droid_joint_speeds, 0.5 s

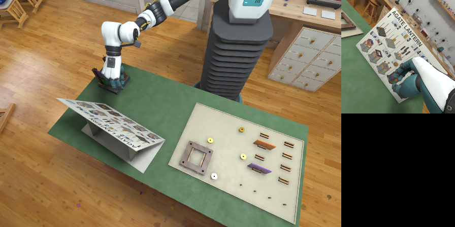R joints 26 61 85 59 -72 -2, 506 -581 209, 4 -1 -100, 100 -6 5, 12, tips 15 33 124, 24 61 125, 6 60 125, -10 40 66, -21 39 60. Torso joints 352. Base. Camera 953 -270 823, -46 -9 -88, -12 99 -4

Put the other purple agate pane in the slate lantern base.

[0.00, 0.00, 0.00, 0.00, 0.00, 0.00, 0.87, 0.000, 0.000, 0.000, 0.000, 0.000, 0.000, 0.000, 0.000, 0.000, 0.000, 0.000, 0.000, 0.000, 0.000, 0.000, 0.000, 0.008, 0.014, 0.599]
